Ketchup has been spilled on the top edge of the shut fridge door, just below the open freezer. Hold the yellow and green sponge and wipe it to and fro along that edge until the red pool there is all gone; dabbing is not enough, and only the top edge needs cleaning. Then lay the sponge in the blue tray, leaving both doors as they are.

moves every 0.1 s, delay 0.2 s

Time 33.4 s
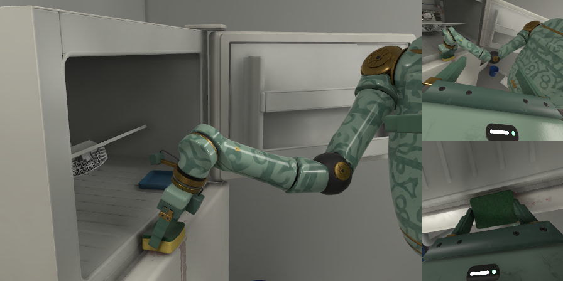C512 R479595453460591511528501596081e568565462 L574521382480519596598495521110e640557336

R513497547
R511498539
R509501527
R504502504
R499502481
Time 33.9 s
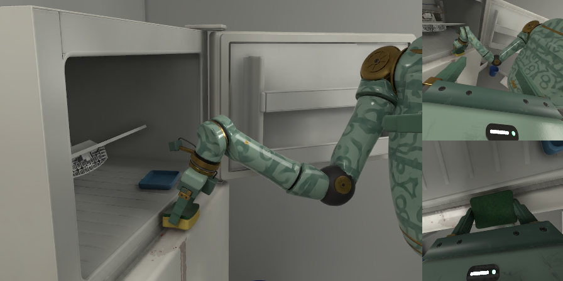C512 R486595478459591511528501596081e574574471 L574521382480519596598495521110e640557336

R493501464
R489501456
R487500452
R486499450
R486497451
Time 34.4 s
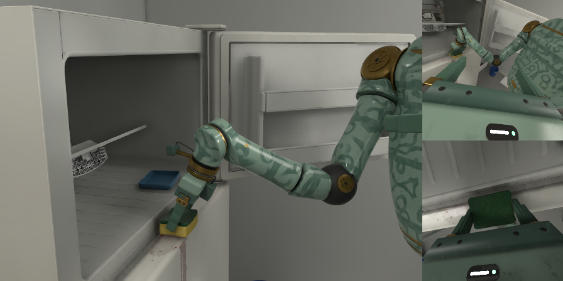C512 R484596467460591512528500596081e573571467 L574521382480519596598495521110e640557336

R487496454
R490498461
R493500473
R497501497
R501501521
